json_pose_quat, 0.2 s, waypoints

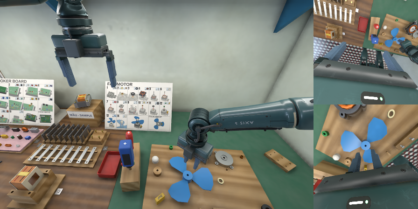R 432 -112 126, 1 -2 -100, -64 -77 1, 31. L 459 205 440, 0 0 -100, 0 -100 0, 110. Base. Camera 118 5 588, 84 4 -54, 5 -100 0
{"right": {"position": [0.432, -0.112, 0.126], "rotation": [0.008, 0.941, -0.339, 0.007], "gripper": 0.031}, "left": {"position": [0.459, 0.205, 0.440], "rotation": [0.000, 1.000, 0.001, 0.000], "gripper": 0.110}, "base": [0.000, 0.000, 0.000]}

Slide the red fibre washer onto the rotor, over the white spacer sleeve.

{"right": {"position": [0.392, -0.085, 0.106], "rotation": [0.007, 0.941, -0.339, 0.005]}}
